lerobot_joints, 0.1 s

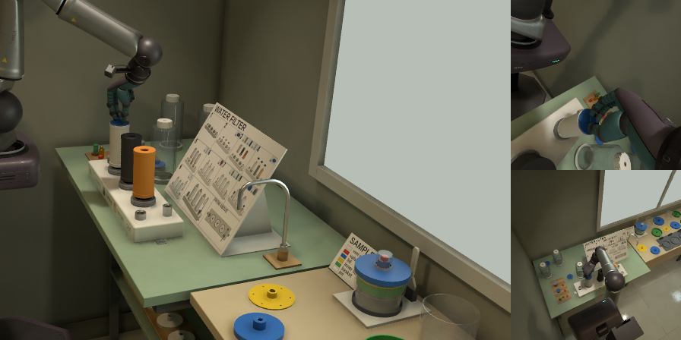R joints 31 12 13 107 29 84 -138, 380 -15 212, 7 4 -100, -34 94 2, 8, tips 15 35 125, 24 60 125, 6 56 125, -10 43 56, -22 42 51. Torso joints 626. Base. Camera -124 -1733 744, 45 82 -35, 89 -46 8
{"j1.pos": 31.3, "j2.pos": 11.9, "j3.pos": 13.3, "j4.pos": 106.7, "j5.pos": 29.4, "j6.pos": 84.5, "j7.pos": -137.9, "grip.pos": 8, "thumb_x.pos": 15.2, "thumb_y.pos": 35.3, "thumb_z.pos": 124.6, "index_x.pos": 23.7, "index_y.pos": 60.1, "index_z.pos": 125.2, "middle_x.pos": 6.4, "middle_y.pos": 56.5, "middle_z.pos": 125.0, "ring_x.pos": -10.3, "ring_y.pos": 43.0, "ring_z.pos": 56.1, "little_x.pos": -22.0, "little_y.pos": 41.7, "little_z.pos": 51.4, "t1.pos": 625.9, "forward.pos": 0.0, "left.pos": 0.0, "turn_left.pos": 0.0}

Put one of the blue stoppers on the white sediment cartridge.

{"j1.pos": 31.3, "j2.pos": 11.9, "j3.pos": 13.3, "j4.pos": 106.7, "j5.pos": 29.4, "j6.pos": 84.5, "j7.pos": -137.9, "grip.pos": 0, "thumb_x.pos": 15.6, "thumb_y.pos": 42.8, "thumb_z.pos": 122.5, "index_x.pos": 22.7, "index_y.pos": 54.7, "index_z.pos": 123.5, "middle_x.pos": 6.5, "middle_y.pos": 53.4, "middle_z.pos": 124.2, "ring_x.pos": -10.7, "ring_y.pos": 42.5, "ring_z.pos": 55.6, "little_x.pos": -21.2, "little_y.pos": 40.8, "little_z.pos": 52.2, "t1.pos": 625.7, "forward.pos": 0.2, "left.pos": -0.1, "turn_left.pos": 0.0}
